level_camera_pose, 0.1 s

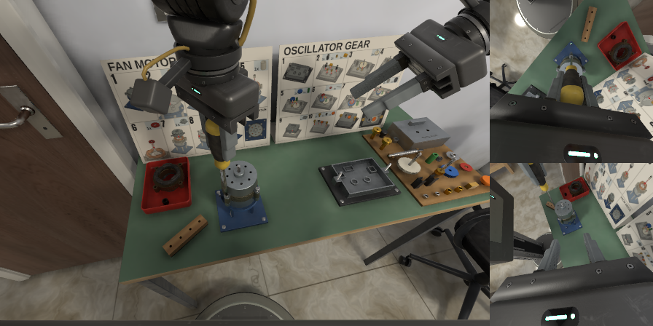R 199 194 300, -70 71 0, 0 0 100, 46. L -39 233 231, 0 100 0, -71 0 71, 29. Base. Head 0 50. Camera 510, 0 77 64, 100 0 0
R550548325430571500500500600046 L490558308500600500429500571029 B500500500 E500500

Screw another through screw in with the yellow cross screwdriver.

R550549325 L490559308500600500429500571000
